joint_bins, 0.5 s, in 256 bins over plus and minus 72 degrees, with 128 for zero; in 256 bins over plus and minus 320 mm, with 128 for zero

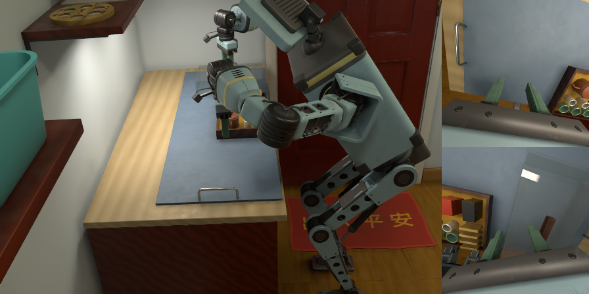R joints 143 68 -91 111 -76 103 19, 456 -362 146, 0 0 -100, 43 -91 -1, 50. L joints 143 51 -90 114 108 -99 65, 455 231 156, 0 0 -100, 0 -100 0, 46. Torso joints 312. Base. Camera 377 1623 931, 6 -85 -52, -100 -3 -7

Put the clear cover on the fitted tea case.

132 139 122 119 122 130 150 116 128 128 128 128 128 128 128 107 128 128 128 128
